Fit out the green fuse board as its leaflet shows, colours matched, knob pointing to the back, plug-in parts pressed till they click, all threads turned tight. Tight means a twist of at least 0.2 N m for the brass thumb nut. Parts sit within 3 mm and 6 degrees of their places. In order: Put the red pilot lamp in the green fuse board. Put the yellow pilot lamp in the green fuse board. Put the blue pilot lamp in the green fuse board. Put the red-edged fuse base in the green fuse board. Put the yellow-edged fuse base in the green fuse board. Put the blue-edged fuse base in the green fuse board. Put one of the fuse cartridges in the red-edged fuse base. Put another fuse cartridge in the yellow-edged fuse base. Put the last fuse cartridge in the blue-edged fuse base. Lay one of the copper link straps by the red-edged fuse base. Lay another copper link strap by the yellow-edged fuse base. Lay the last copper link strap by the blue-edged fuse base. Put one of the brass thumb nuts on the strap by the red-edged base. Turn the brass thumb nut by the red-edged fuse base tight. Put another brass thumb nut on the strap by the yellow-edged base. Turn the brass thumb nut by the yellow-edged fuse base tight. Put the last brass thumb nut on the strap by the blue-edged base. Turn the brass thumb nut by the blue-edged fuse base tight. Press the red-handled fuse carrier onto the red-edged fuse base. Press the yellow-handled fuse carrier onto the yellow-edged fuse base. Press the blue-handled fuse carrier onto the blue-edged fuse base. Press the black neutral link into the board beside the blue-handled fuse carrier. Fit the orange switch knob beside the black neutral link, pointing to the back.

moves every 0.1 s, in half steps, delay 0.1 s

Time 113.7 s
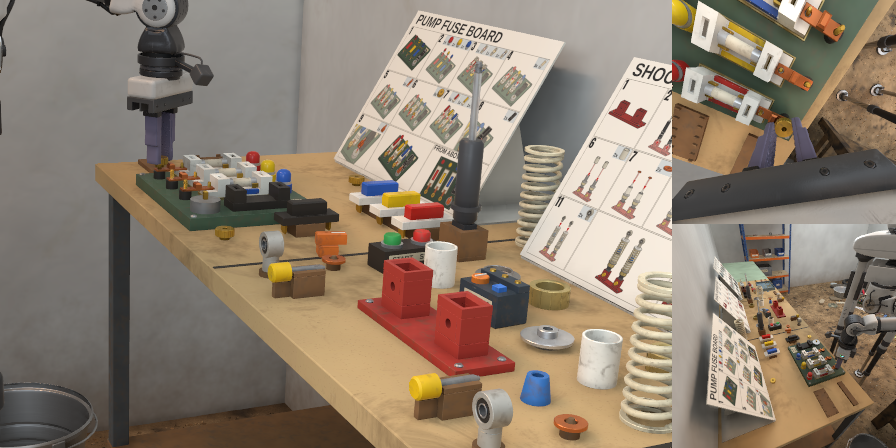C516 R438601665500600500461500408023e349522670

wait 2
R500500500500550500500
R500500500500600500500
R500500500500618500500
R500500500500620498500e496540509
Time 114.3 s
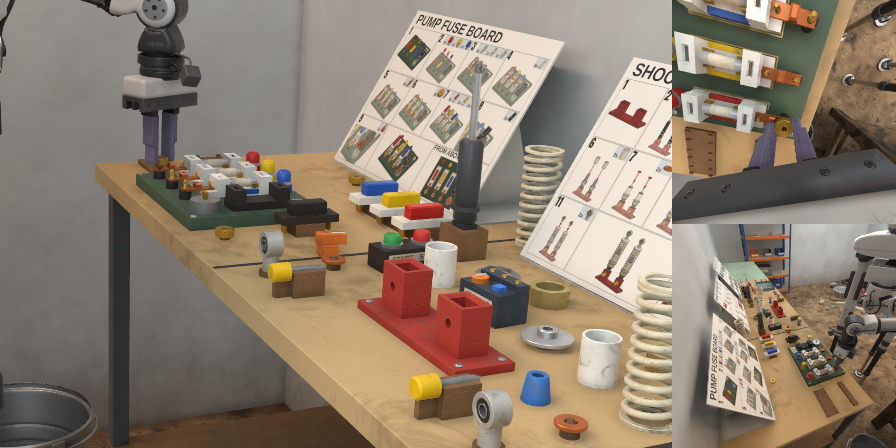C516 R438601665500600500423500436023e349526671

R500500500500620498500
R500500500500620500500
R500500500500620500500
R500500500500620498500
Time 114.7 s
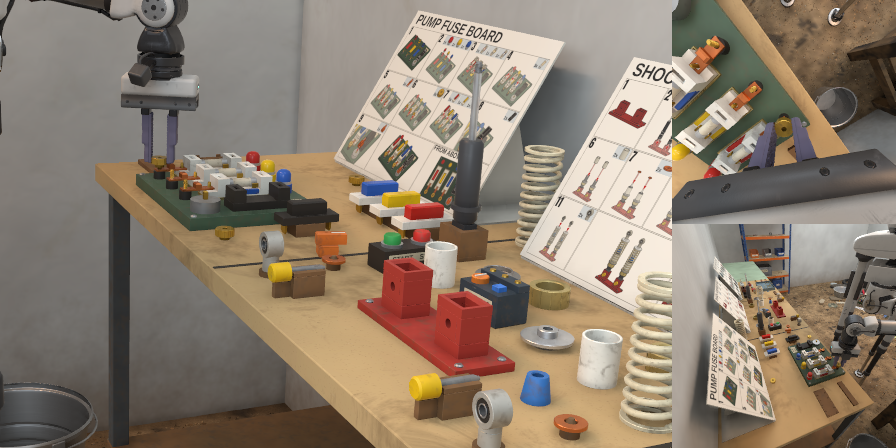C516 R438601665500600500402500520022e348533673

R500500500500620500500
R500500500500622500500
R500500500500622498500e495532503
R500500500500620500500
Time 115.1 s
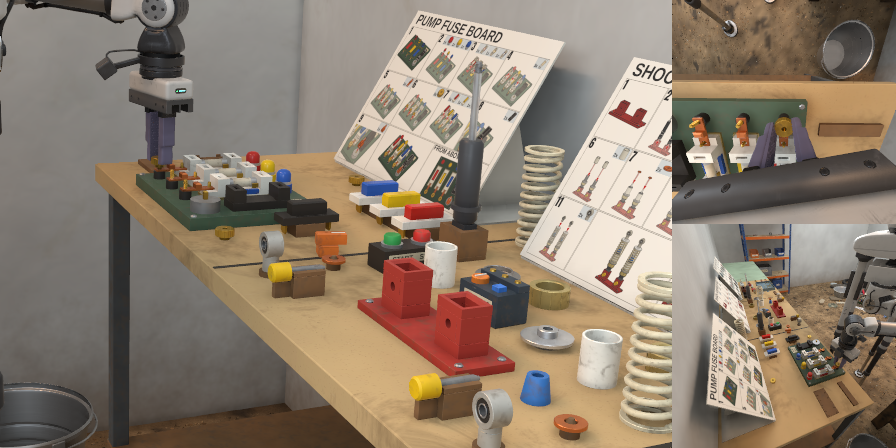C516 R438601665500600500455500589022e347538674

R500500500498620500500
R500500500498620500500
R500500500500620498500
R500500500500620498500
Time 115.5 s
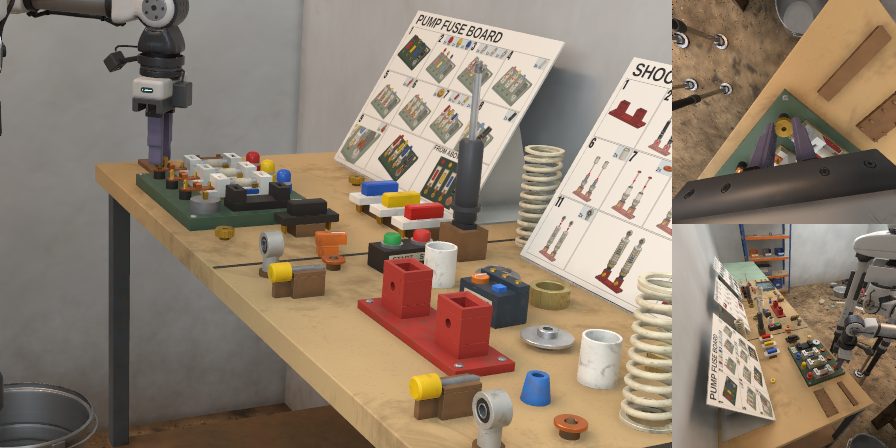C516 R438601665500600500542500591022e347543674

R500500500500620500500
R500500500500620500500
R500500500500620500500e505524503
R500500500500622500500
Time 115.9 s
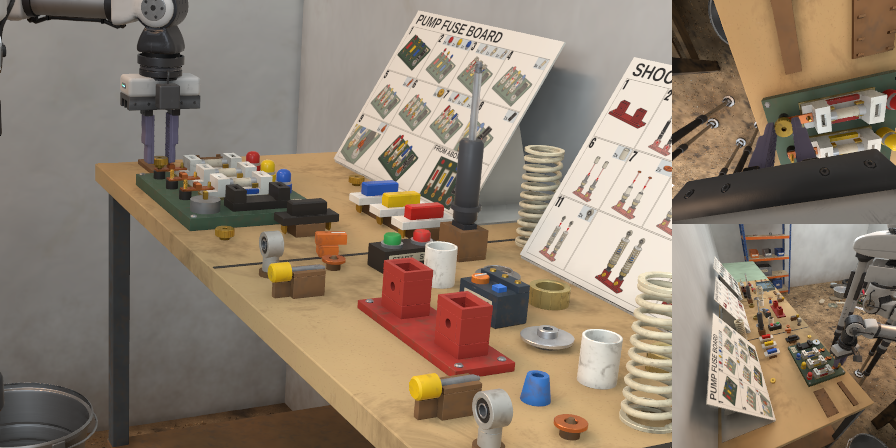C516 R438601665500600500597500525022e347547675

R500500500500622500500
R500500500500620500500
R500500500500620500500
R500500500500620500500
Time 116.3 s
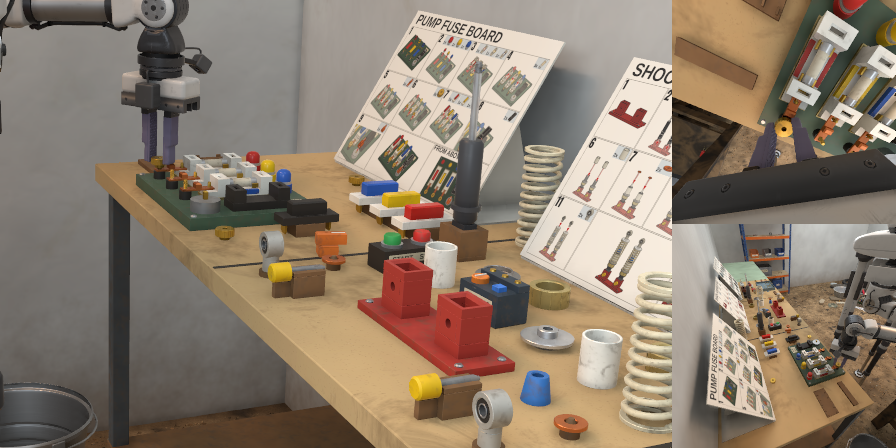C516 R438601665500600500579500439022e348550675

R500500500500620498500
R500500500500612498511
R500500500500570500500e502514502
R500500500500526500500
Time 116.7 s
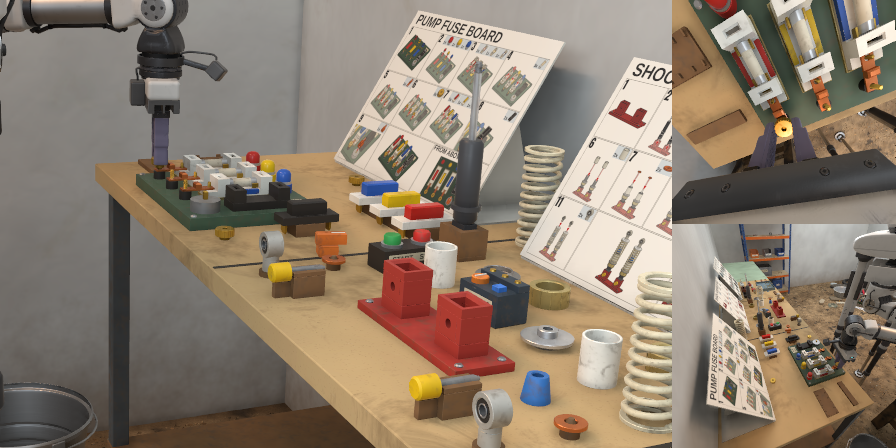C516 R438601665500600500515500401022e348551675

hold
R500498500500492500500
R500500500500450500500
R500500500500406500500
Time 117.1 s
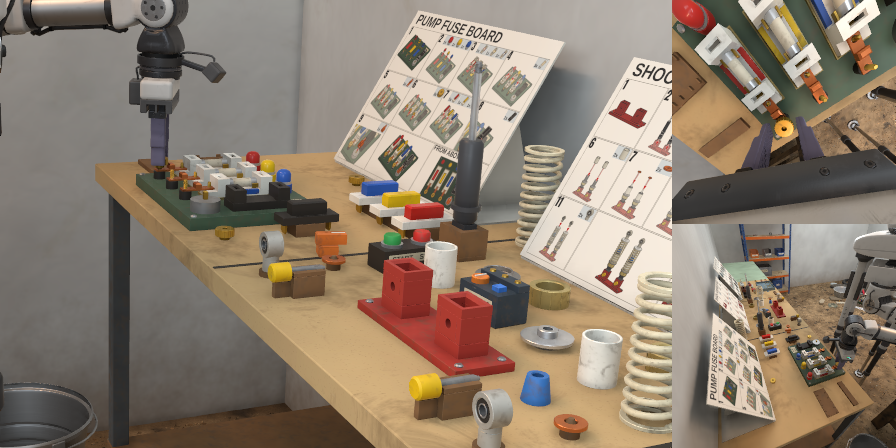C516 R438601665500600500506500400033e348553675

R500500498500384500500
R500500498498380500500
R500500500498378500500
R500500502500378500500e498490498
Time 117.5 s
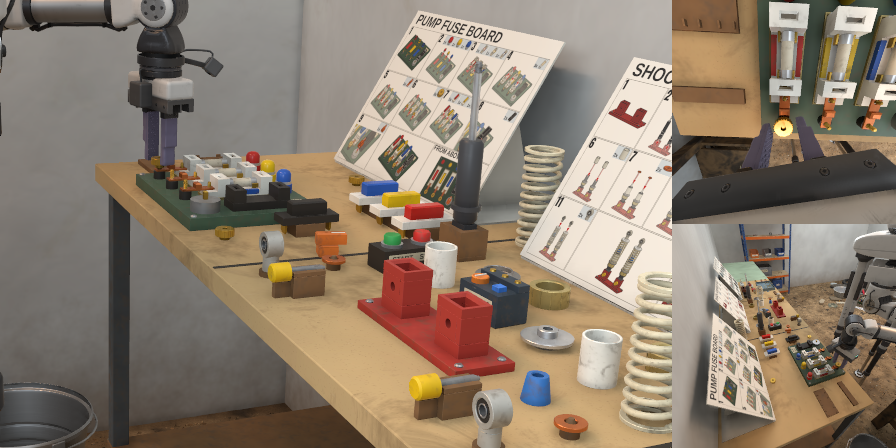C516 R438601665500600500575499433033e348550675

R500500500500380502500
R500500500500380500500
R500500500500380500500
R500500500500380500500
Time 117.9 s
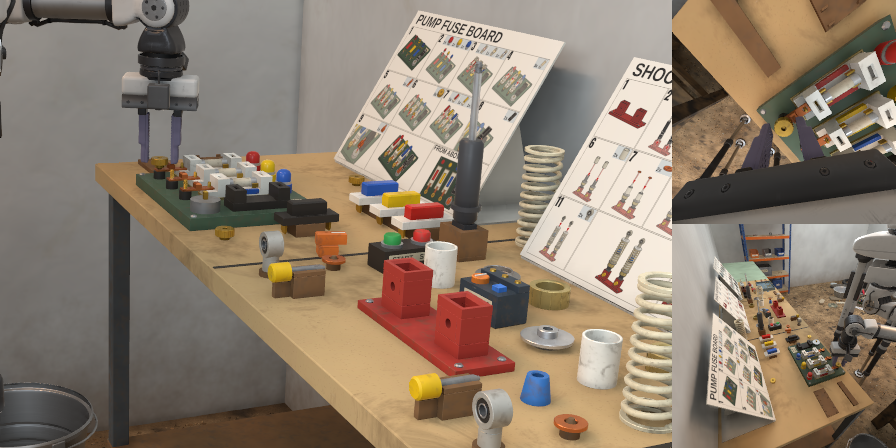C516 R438601665500600500598500518033e347546675

R500498500500380500500e498488498
R500500500500380500500
R500500500500380500500
R500500500500380500500
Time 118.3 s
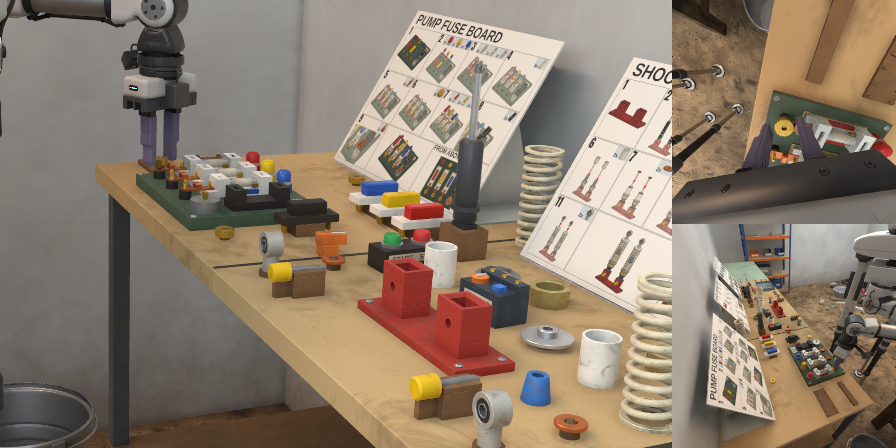C516 R438601665500600500538500593033e347542674

R500500500500380500500
R500500500500380500500
R500500500500380500500e500484498
R500500500500380500500
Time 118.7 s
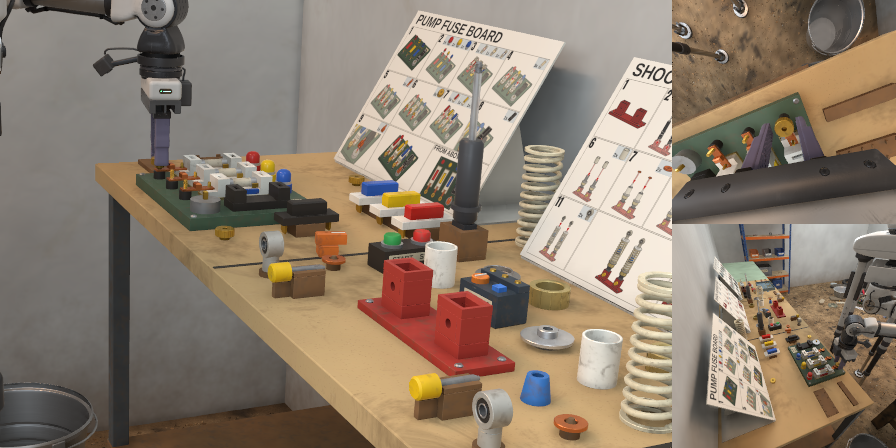C516 R438601665500600500451500587033e347537674

R500500500500380500500
R500500500500380500500
R500500500498380500500
R500500500498378500500
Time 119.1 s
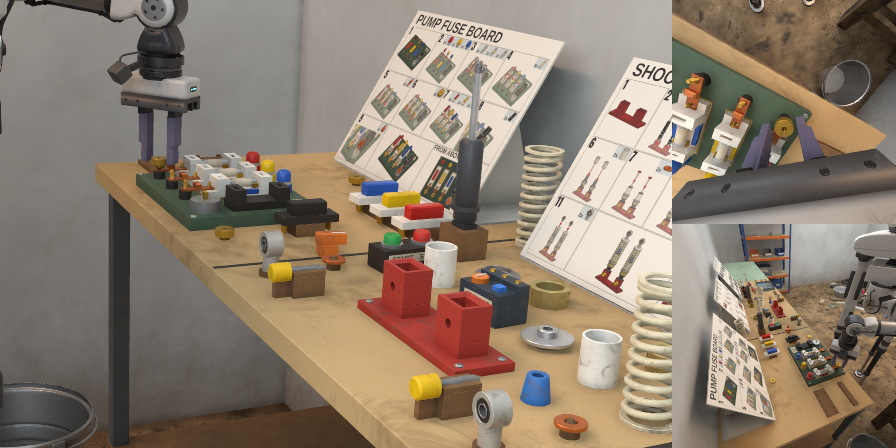C516 R438601665500600500401501516033e348532673

R500500500500378502500
R500498500500380502467e503472493
R500500500500380500500
R500500500500388500500
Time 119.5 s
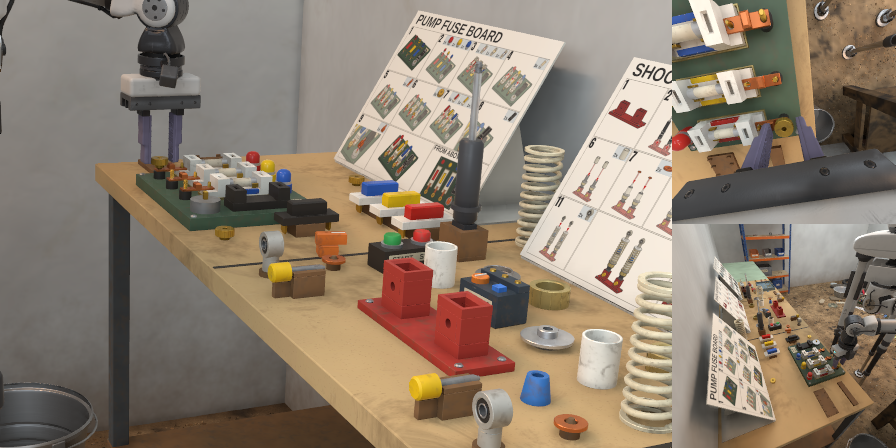C516 R438601665500600500419500441033e348527671

R500500500500430500500
hold
R500500500500496500500
hold
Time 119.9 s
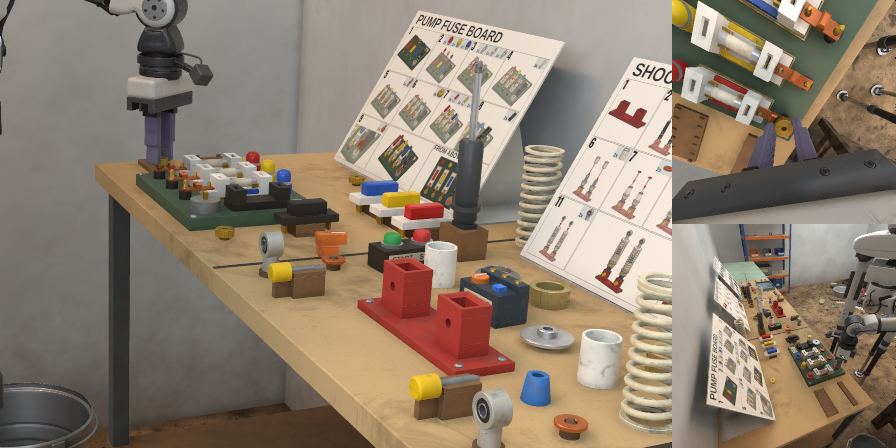C516 R438601665501600500461500408024e349523670

hold
hold
R500500500500550500500
R500500500500600500500e496532509
R500500500500620500500
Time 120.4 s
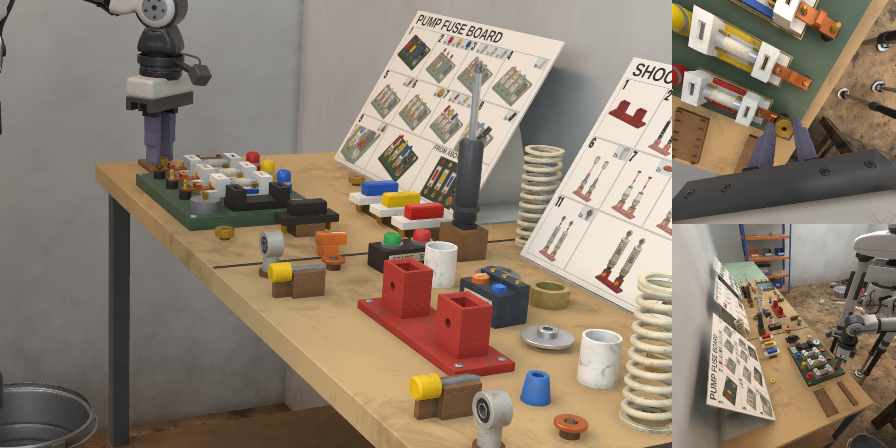C516 R438601665500600500439500421024e349526671

R500500500500620500500
R500500500500620498500
R500500500500620498500
R500500500500620498500
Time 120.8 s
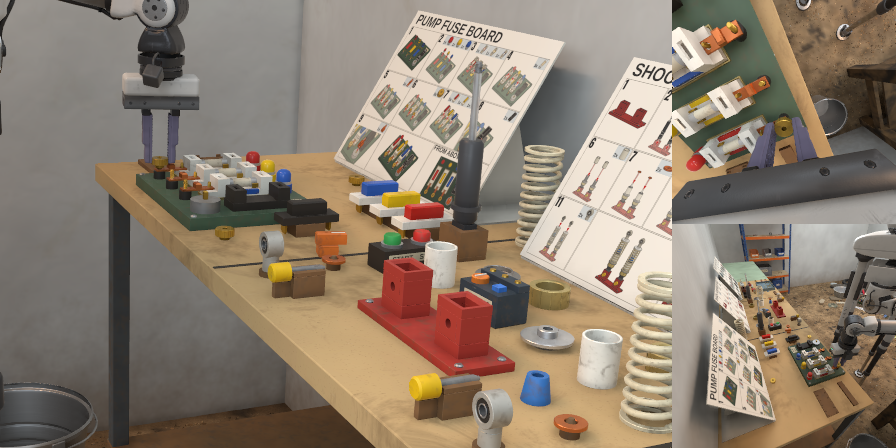C516 R438601665500600499400500498024e348532673

R500500500500620498500e499534506
R500500500500620498500
R500500500500620498500
R500500500500620498500
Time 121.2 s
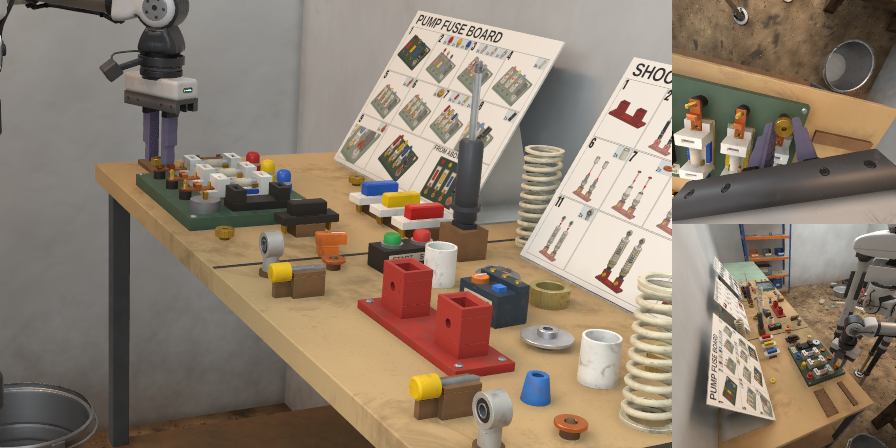C516 R438601665500600500436500577024e347538674

R500500500500620498500
R500500500500620498500
R500500500500622500500
R500500500500622500500e503526503
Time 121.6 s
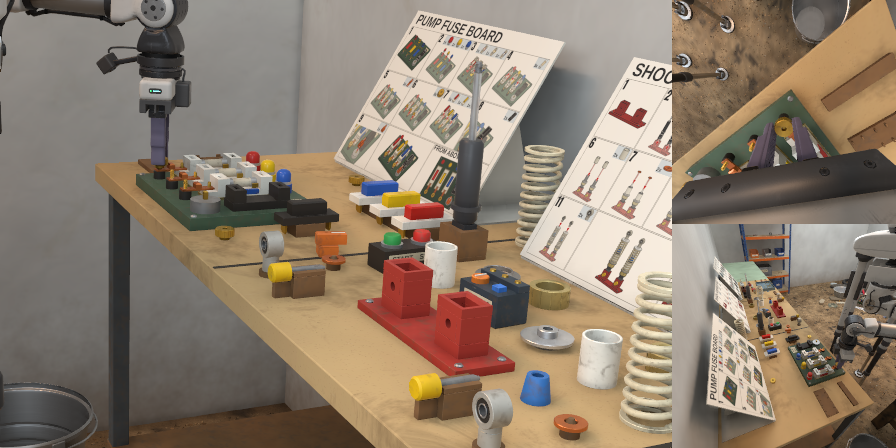C516 R438601665501600500520500598024e347542674

R500500500500620500500
R500500500500620500500
R500500500500620500500
R500498500500620500500
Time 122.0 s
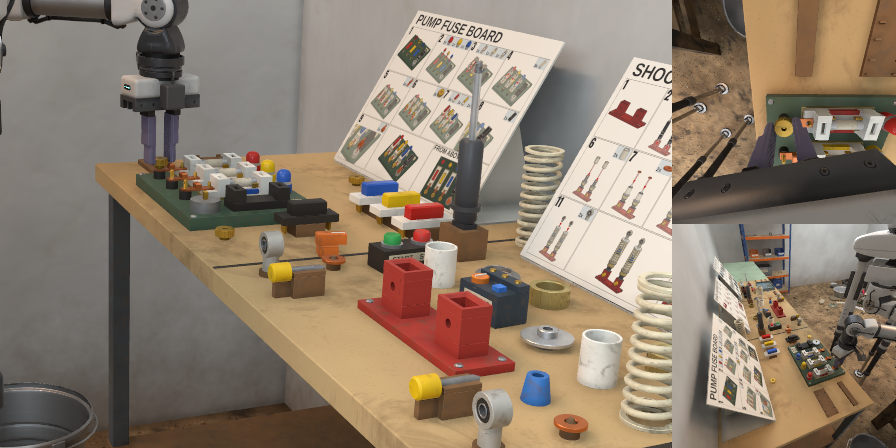C516 R438601665500600500584500555024e347545675

R500498500500620500500
R500498500500620500500
R500498500500622500500e500522502
R500498500500622500500
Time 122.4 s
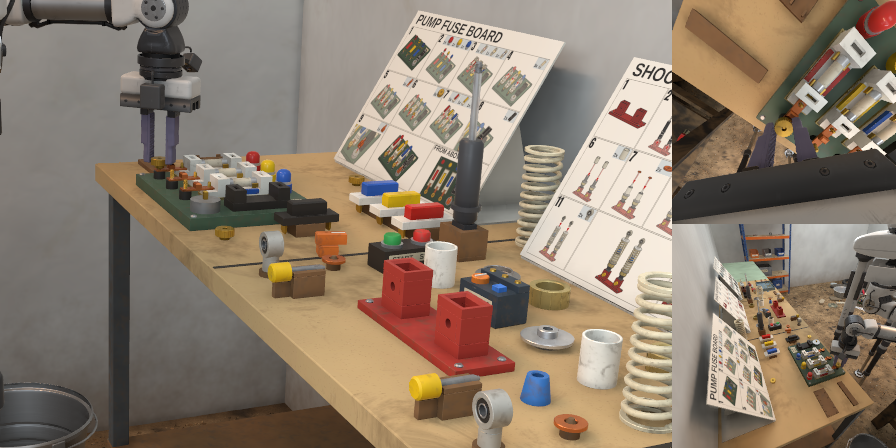C516 R438601665500600500591500459024e348549675

R500498500500620500500
R500498500500620500500
R500498500498612500510
R500498500498570500509
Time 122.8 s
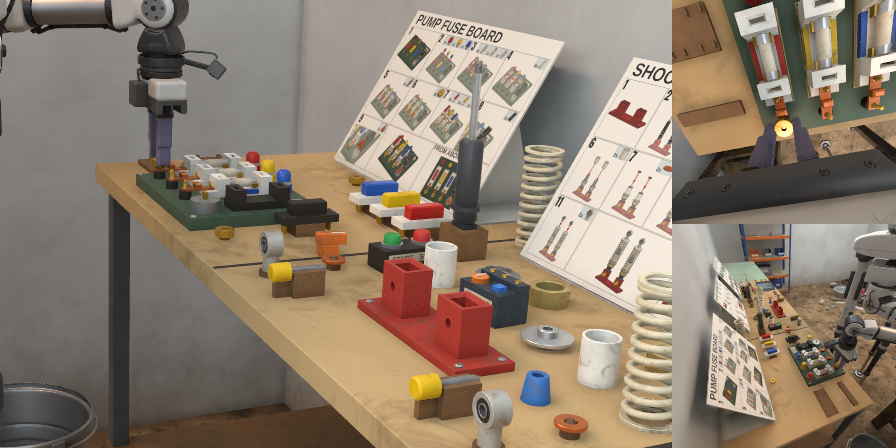C516 R438601665500600500525500403024e348552675

R500498500500526498500
hold
hold
hold
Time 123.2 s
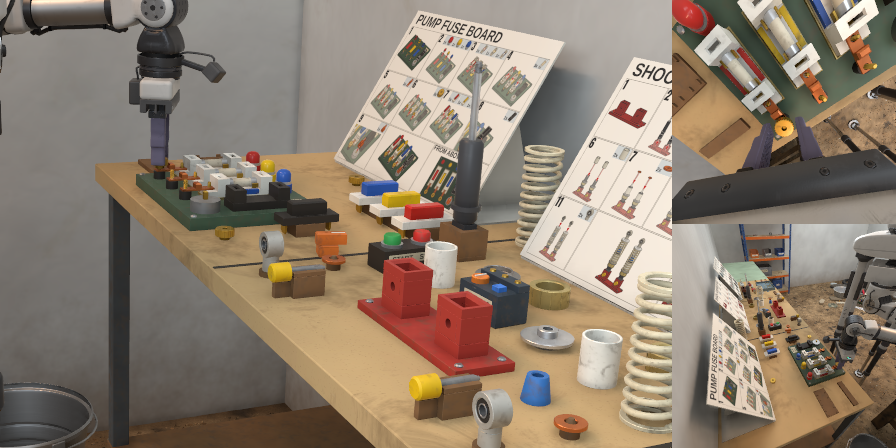C516 R438601665501600500504500400033e348552675

R500500500500492500500
R500500500500450500500
R500500500500404502500
R500500500500384502500
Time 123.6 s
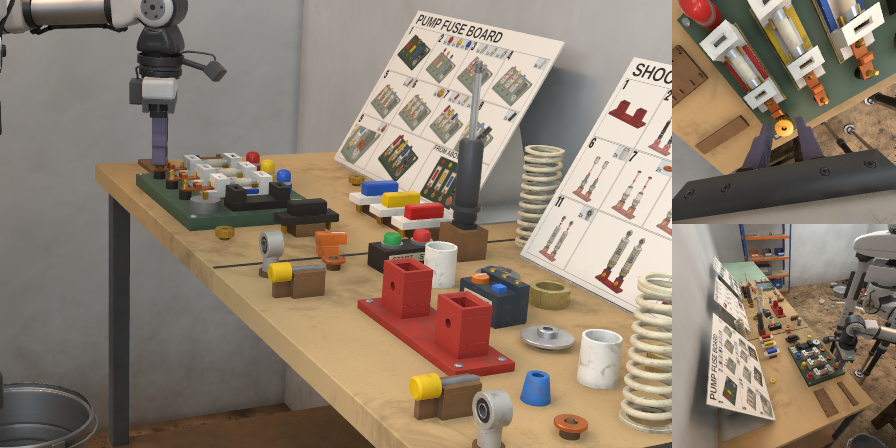C516 R438601665501600500519500402033e348552675

R500500500500380500500e496494499
R500500500500380500500
R500500500498380500500
R500500500500380500500
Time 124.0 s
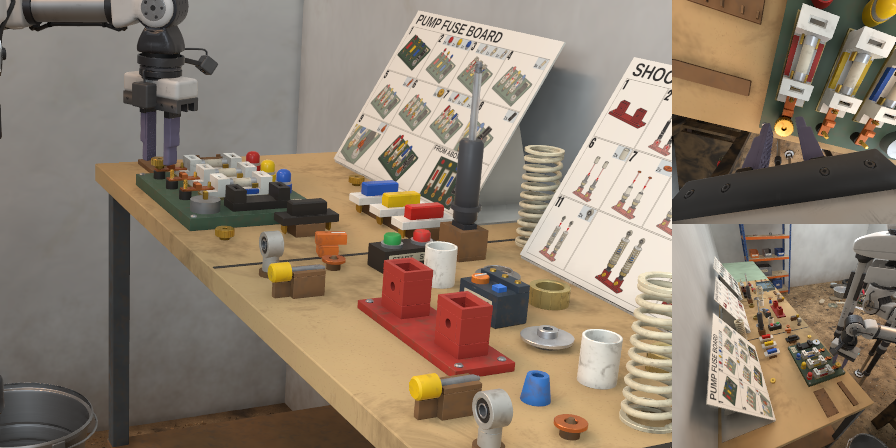C516 R438601665500600500593500462033e348548675

R500502500500380500500e496488499
R500500500500380500500
R500500500500380500500
R500500498500380500500
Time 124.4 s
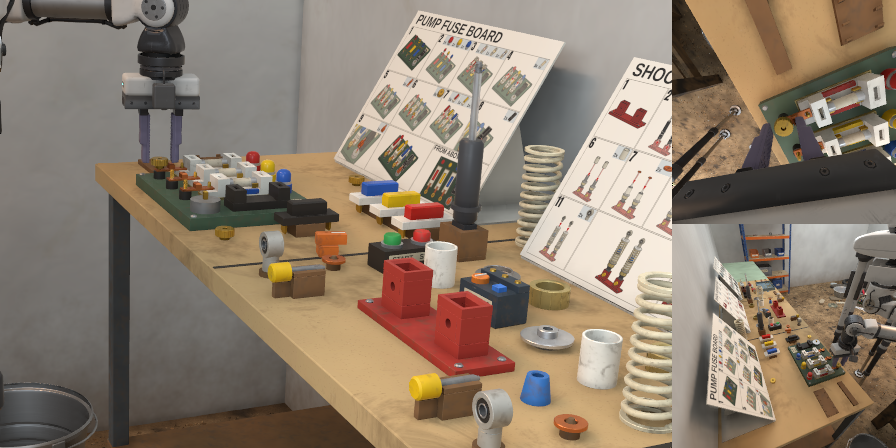C516 R438601665500600500592500539033e347546675

R500500498500378500500
R500500500500378500500e500488498
R500500500500380500500
R500500502500380500500
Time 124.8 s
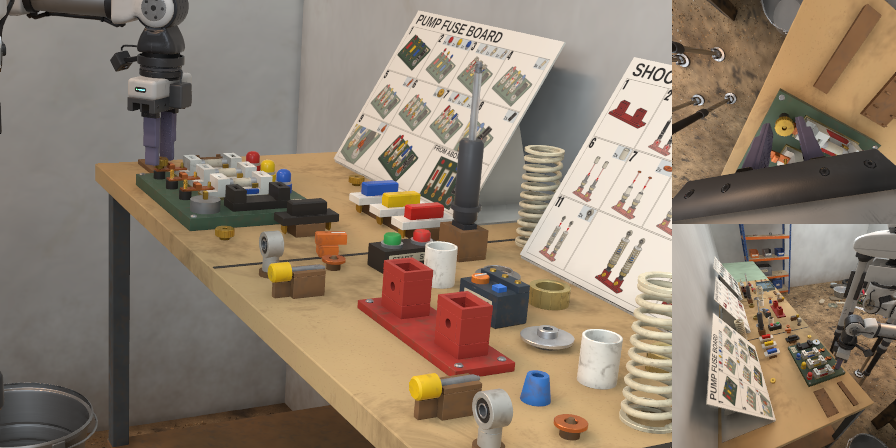C516 R438601665500600500516500599033e347541674

R500500500500380500500
R500500500500380500500
R500500500500380500500
R500500500500380500500
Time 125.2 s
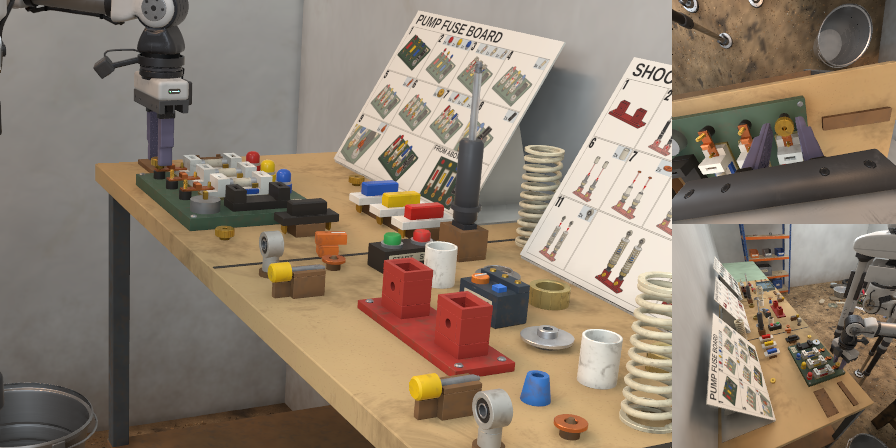C516 R438601665500600500441500581033e347537674

R500498500500380500500e501480496
R500498500498380500500
R500500500500380500467
R500500500500380502500
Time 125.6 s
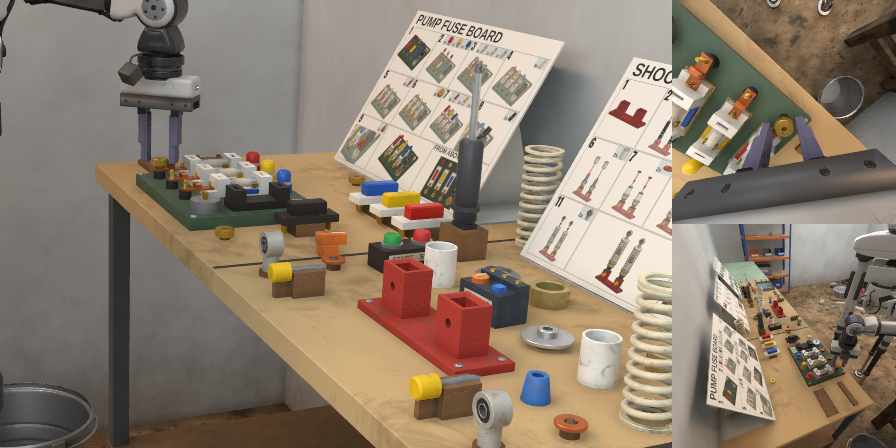C516 R438601665500600499400500505033e348533673

R500500500500388500500
R500500500500430500500
R500500500500474500500
hold
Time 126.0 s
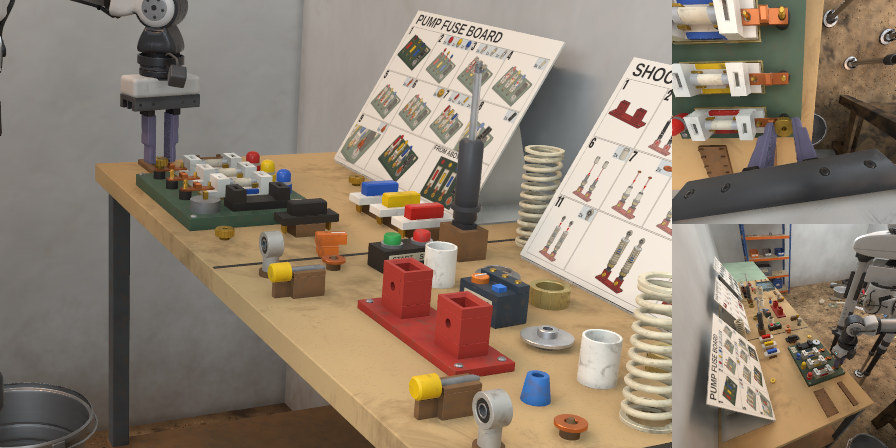C516 R438601665500600500423500436023e348527671

R500500500
hold
hold
R500500500500550500500e499522506
R500500500500600500500
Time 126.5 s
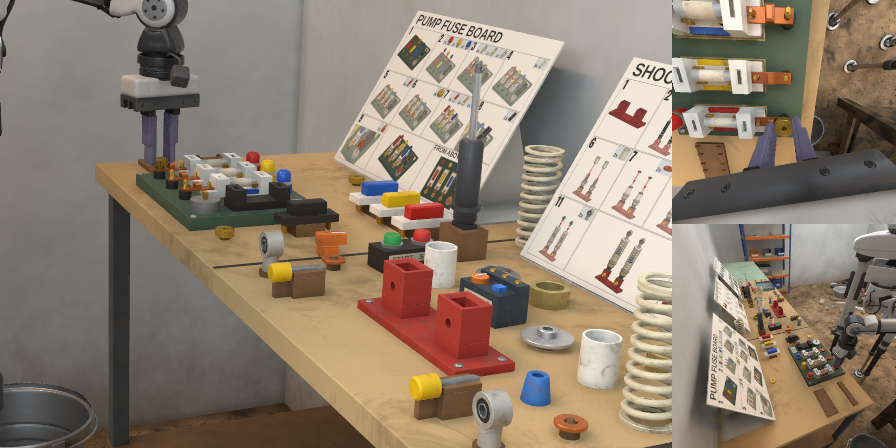C516 R438601665500600500422500437022e348526671

R500500500500620500500
R500500500500620500500
R500500500500620500500
R500500500500620498500
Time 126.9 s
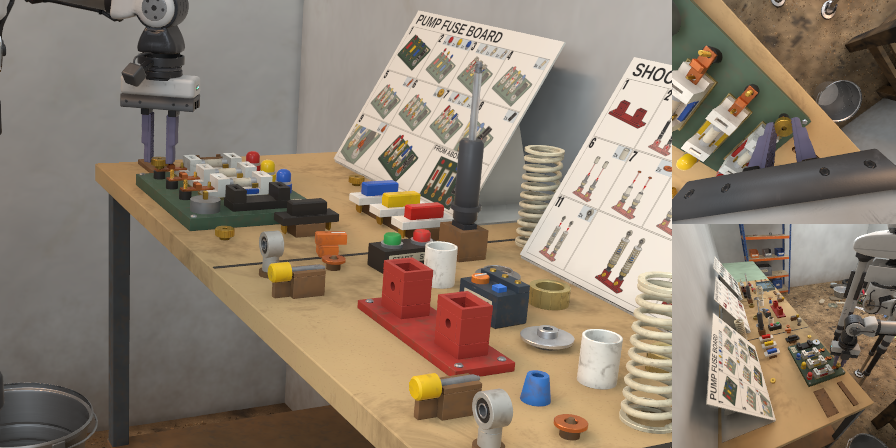C516 R438601665500600500402500520022e348532673

R500500500500620498500
R500500500500620500500e497528505
R500500500500620500500
R500500500500620500500
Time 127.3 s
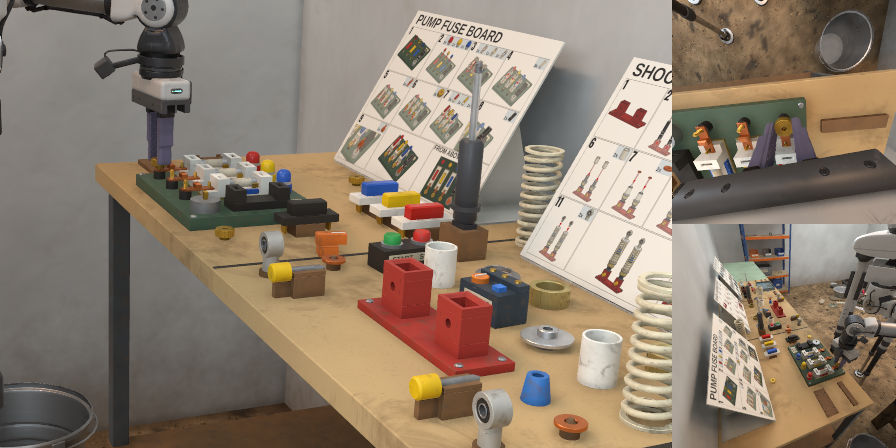C516 R438601665500600500455500589022e347538674

R500500500500620500500
R500500500500620500500
R500500500498622500500
R500500500498622500500e501526504
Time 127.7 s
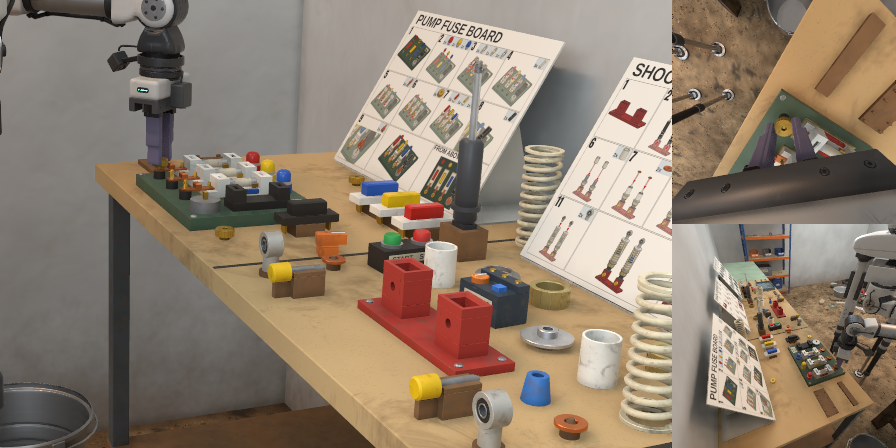C516 R438601665500600500552500586022e347543674

R500500500500620498500
R500500500500620498500
R500500500500620500500
R500500500500620500500
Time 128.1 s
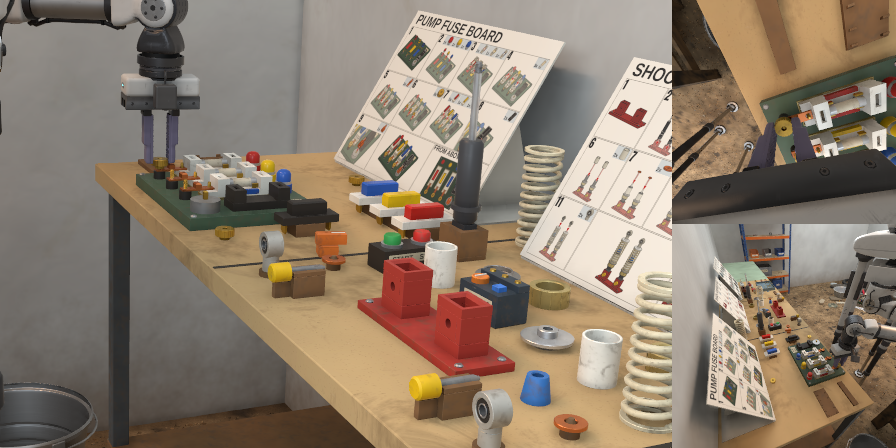C516 R438601665500600500599500513022e347547675

R500500500500620500500
R500498500500620500500
R500498500500620500500e500520502
R500498500500620498500
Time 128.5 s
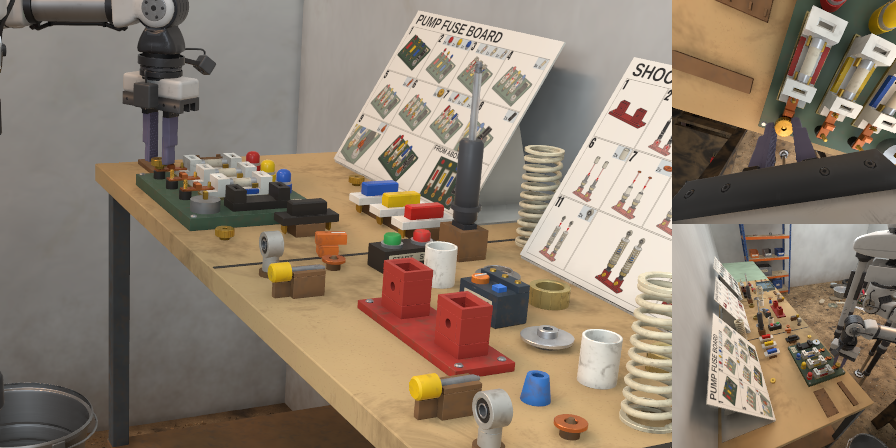C516 R438601665500600500580500439022e348549675

R500498500500622498500
R500498500500614500511
R500498500500570500500
R500498500500524500500
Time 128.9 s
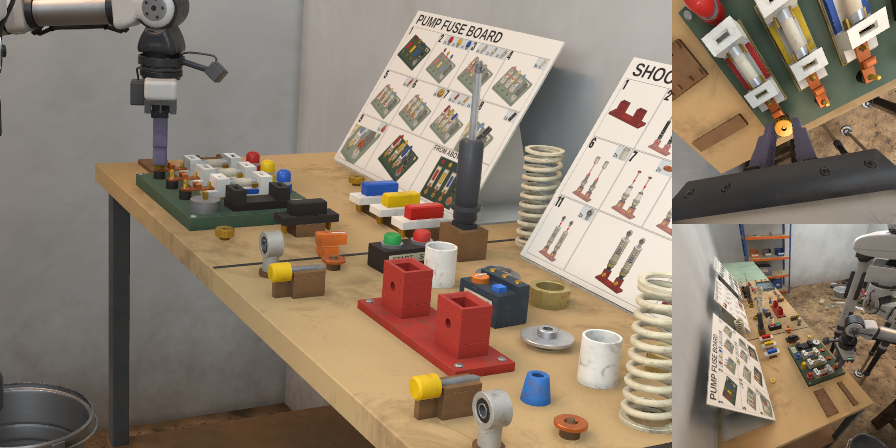C516 R438601665500600500506500400022e348553675

R500498500500504500500
hold
hold
R500500500500492500500
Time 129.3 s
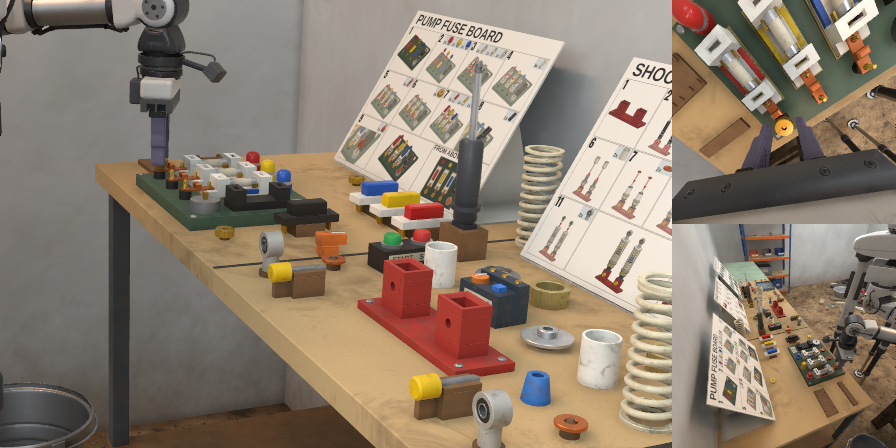C516 R438601665500600500504500400033e348552675

R500500500500450500500
R500502500500406500500
R500500500500384500500
R500500498500380500500e496494499
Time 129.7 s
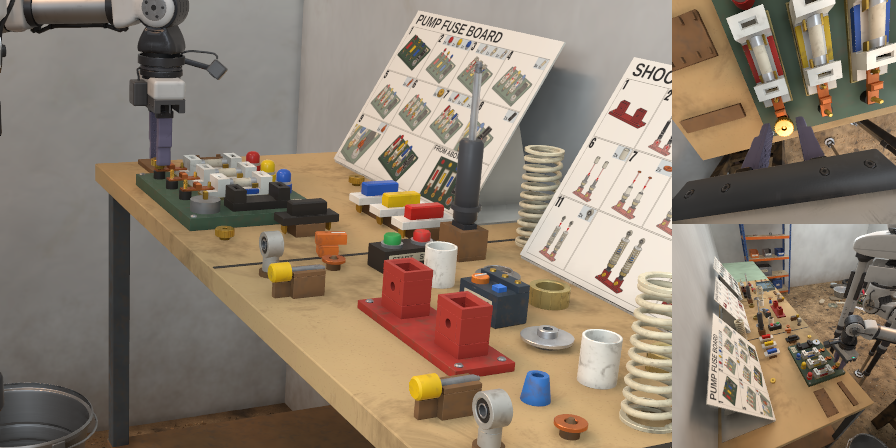C516 R438601665500600500558499419033e348550675

R500500500500380500500
R500500500500380500500
R500500500500378500500
R500500500500378500500
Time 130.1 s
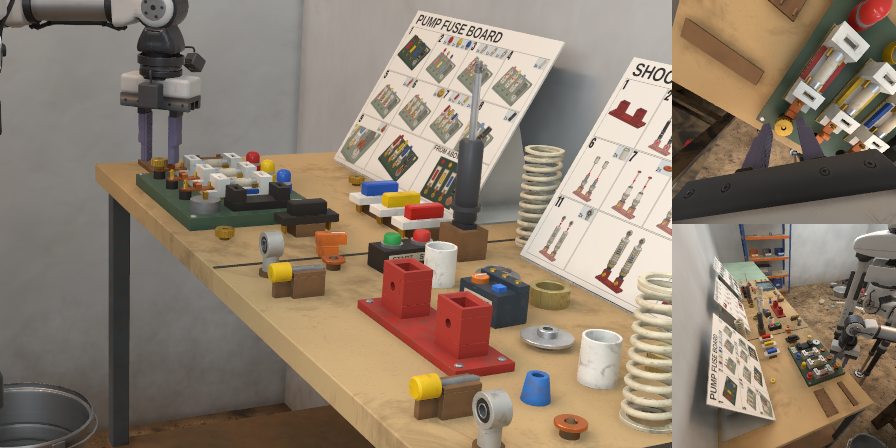C516 R438601665501600500600499495033e347548675

R500500500498380500500
R500500500498380500500
R500500500500380500500e500486498
R500500500500380502500
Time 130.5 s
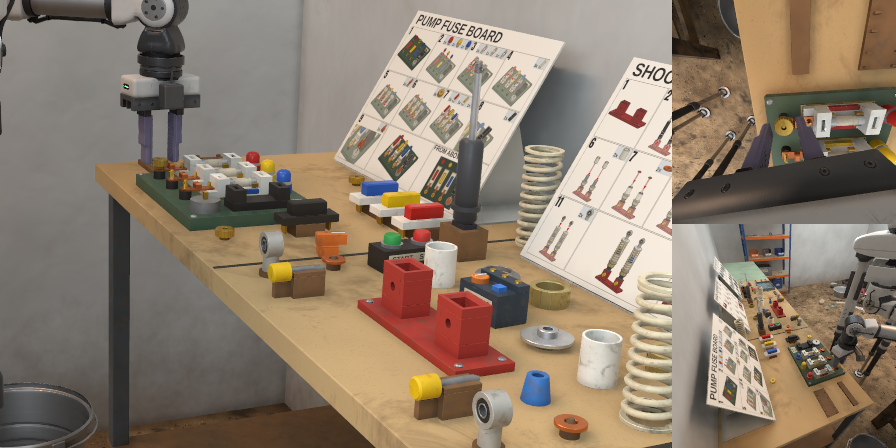C516 R438601665500600500566500575033e347544675

R500500500500380500500
R500500500500380500500
R498500500500380500500e502488498
R500500500500380500500
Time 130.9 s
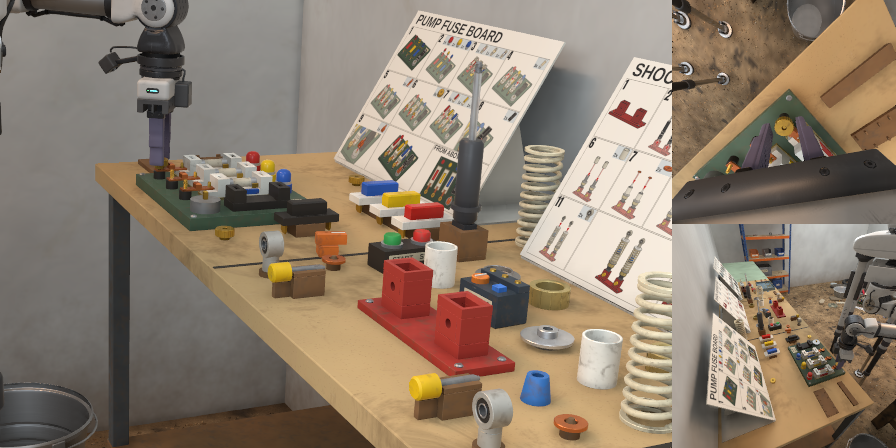C516 R438601665500600500483500598033e347540674

R500500500500380500500
R500500500500380500500
R500500500500380500500
R500500500500380500500
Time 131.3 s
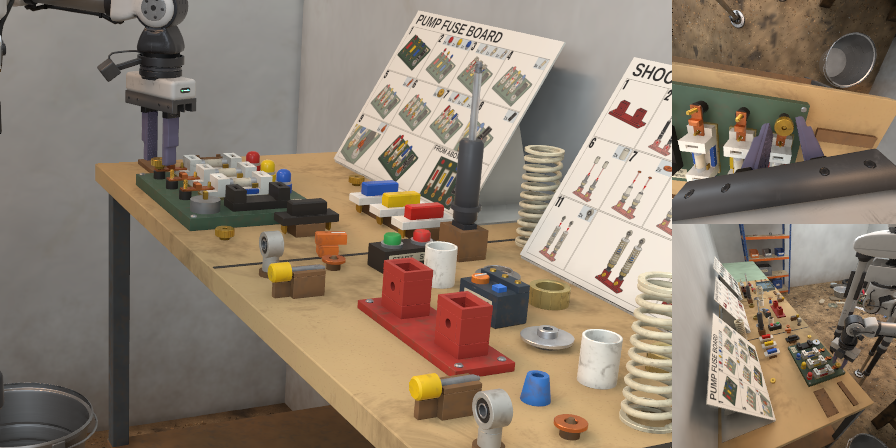C516 R438601665501600500412501548033e347536673

R500498500500380500500
R500498500498380500467
R500500500498380500500e501476494
R500500500500388502500
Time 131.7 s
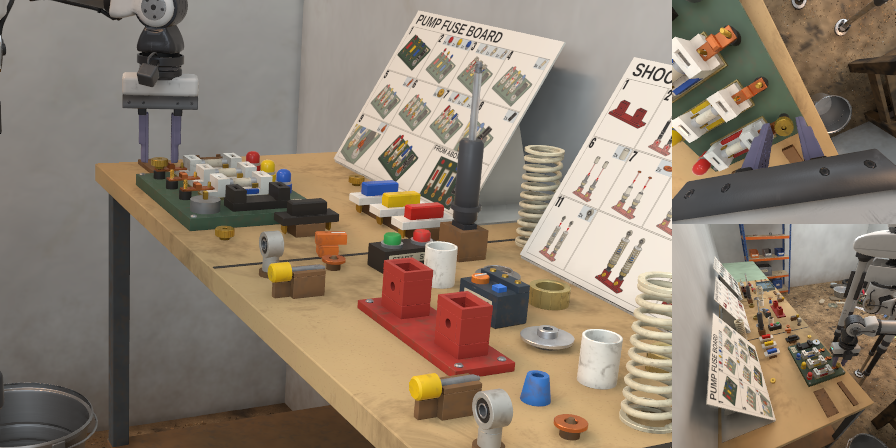C516 R438601665501600499408500461033e348530672

R500500500500428502500
hold
hold
R500500500500500500500
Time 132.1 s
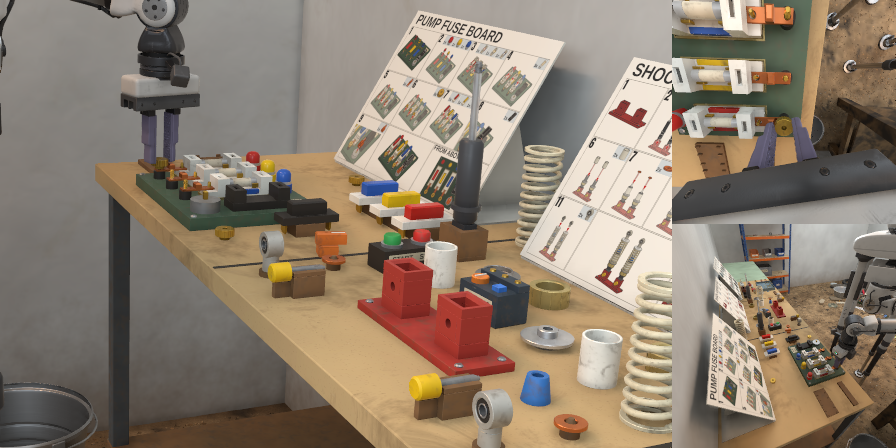C516 R438601665500600500425500434023e348527671

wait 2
R500500500500546500500
R500500500500592500500
R500500500500608498500e495534507
R500500500500608498500
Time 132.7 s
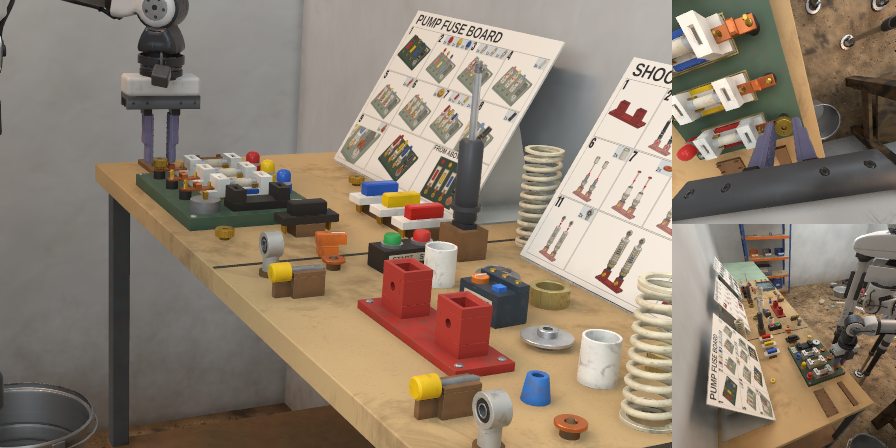C516 R438601665500600500402500482023e348531672

R500500500500608498500
R500500500500610500500
R500500500500610500500
R500500500500610498500
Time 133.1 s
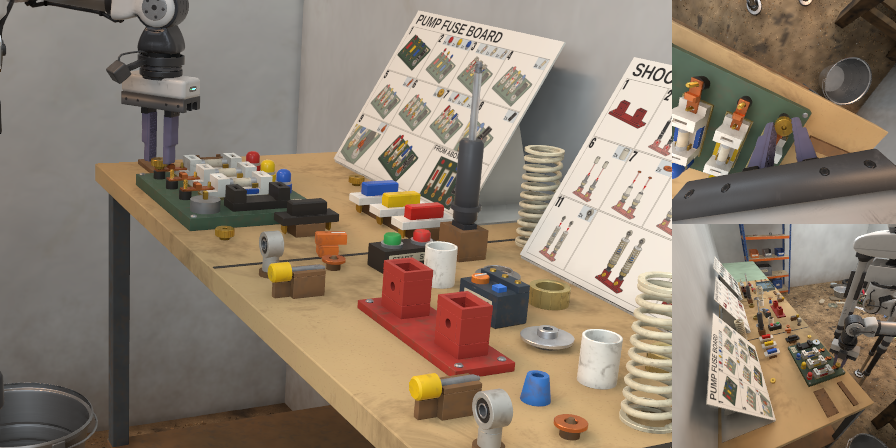C516 R438601665500600500419500559023e348536673

R500500500500610498500e497528503
R500500500500610500500
R500500500500608500500
R500500500500608500500
